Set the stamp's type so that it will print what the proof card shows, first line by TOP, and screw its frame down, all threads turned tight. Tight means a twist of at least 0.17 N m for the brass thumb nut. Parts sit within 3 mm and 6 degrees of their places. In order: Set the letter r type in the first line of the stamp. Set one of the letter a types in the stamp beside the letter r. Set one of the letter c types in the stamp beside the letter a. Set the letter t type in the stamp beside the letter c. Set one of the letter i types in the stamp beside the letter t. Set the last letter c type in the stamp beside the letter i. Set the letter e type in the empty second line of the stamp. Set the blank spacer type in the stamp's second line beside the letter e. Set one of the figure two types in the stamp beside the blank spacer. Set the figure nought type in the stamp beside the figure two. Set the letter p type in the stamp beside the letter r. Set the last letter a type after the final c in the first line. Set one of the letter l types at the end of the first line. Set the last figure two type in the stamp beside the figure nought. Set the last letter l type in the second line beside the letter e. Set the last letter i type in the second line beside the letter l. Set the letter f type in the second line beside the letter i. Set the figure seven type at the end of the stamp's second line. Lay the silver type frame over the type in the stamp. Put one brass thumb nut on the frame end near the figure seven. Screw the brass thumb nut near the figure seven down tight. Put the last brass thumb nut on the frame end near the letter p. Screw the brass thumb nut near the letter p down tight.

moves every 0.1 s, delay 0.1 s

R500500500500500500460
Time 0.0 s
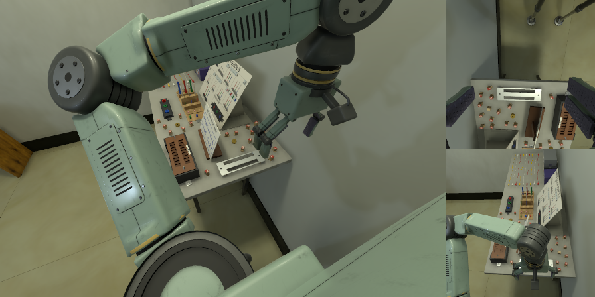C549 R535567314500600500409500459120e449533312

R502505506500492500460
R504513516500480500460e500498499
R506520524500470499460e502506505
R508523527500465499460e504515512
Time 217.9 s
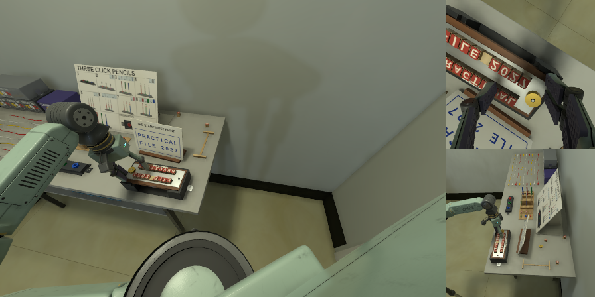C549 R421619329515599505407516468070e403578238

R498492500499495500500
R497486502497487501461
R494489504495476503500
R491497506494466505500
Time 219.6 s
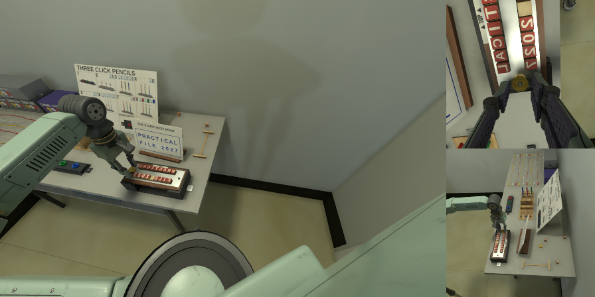C549 R414620333500600500468500405030e403568244

hold
hold
hold
hold
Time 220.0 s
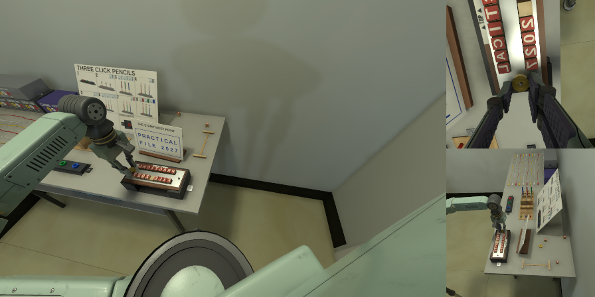C549 R414620333500600500468500405023e403568244

hold
R500500500500502500500
R500500500500509500500
R500500501500516500500
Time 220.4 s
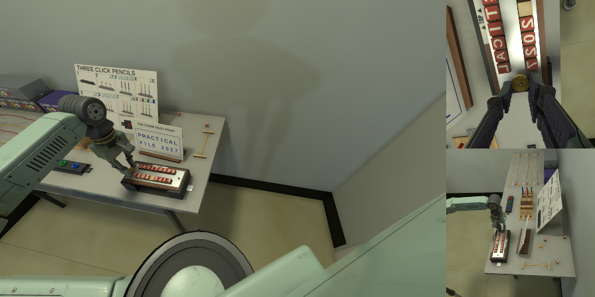C549 R414620333500600500467500406023e403568244

R501500501500521500500
R501500501500522500500
R501500500500521500500
R501500500500518500500
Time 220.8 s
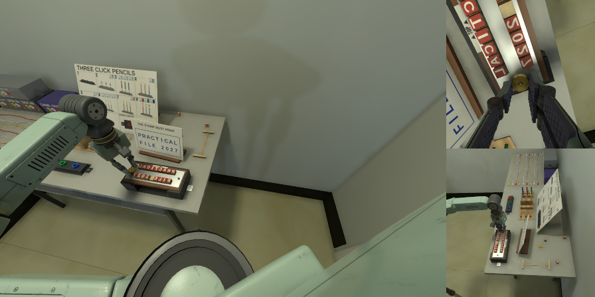C549 R414620334500600500444500417023e403568245

R501500500500512500500
hold
hold
R500500499500503500510
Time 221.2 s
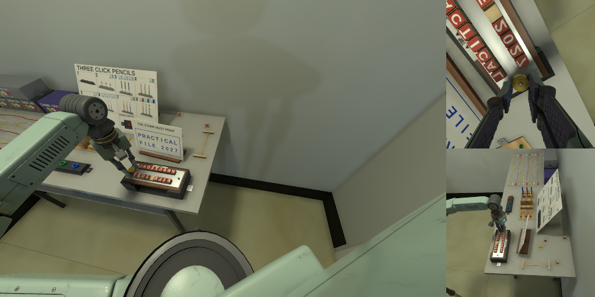C549 R415620334500600500432500426023e403569245

R500500499500503500508
hold
hold
R500498500
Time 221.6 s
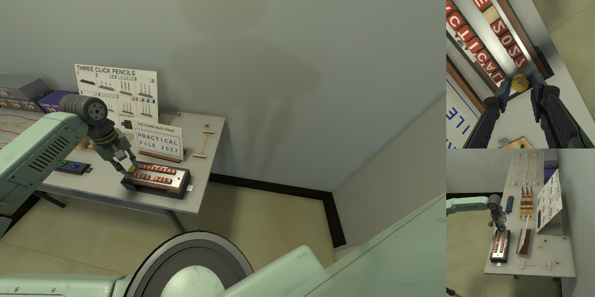C549 R414620334500600500431500428031e403569245

R500489501
R501480504500498500505
R506473515499491500500
R511469528499484500500
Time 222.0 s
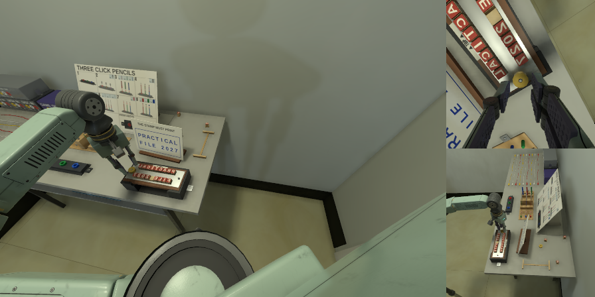C549 R415615334500600500431500427033e403567246

R515466539500477500500
R517465542500472500500
R517469539500470500500
R516477533501470500500
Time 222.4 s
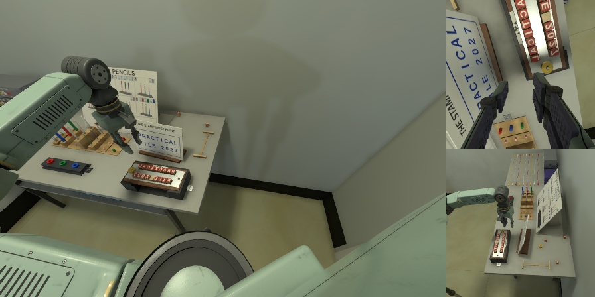C549 R420601349501600499457499410036e406557262

R515483530501468501500
R515485530500466501500
R515488529500464500500
R514492528501462500500
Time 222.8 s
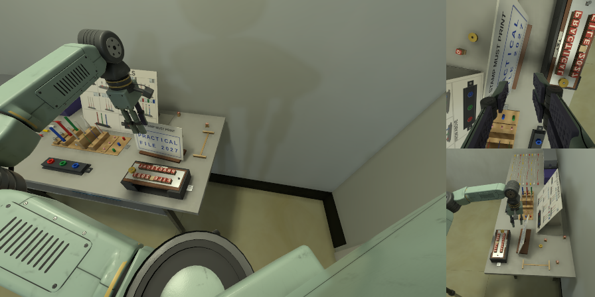C549 R427593363500600499503499400036e412549276

R512496526501464500500
R511499524501466501500
R511504526500465501500
R513508529500464500500
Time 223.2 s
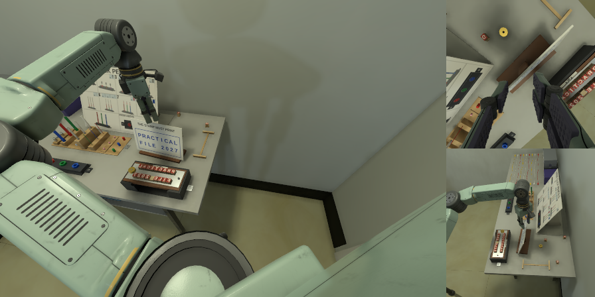C549 R432590374500600500553499415036e418546286

R512515527501472500500
R511522523501481501500
R513536520501486500500
R516548517501488500500
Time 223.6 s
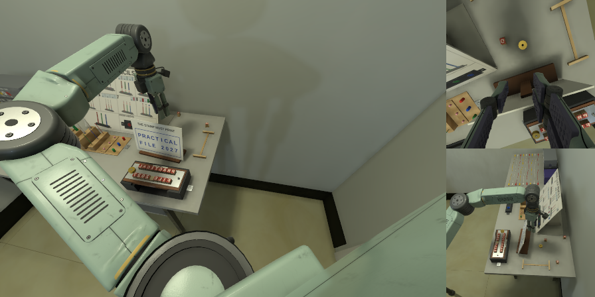C549 R437596385500600499583500444036e424547297

R516555513500491500500
R514554510500493500500
R512544507501495500500
R508531504501497500500
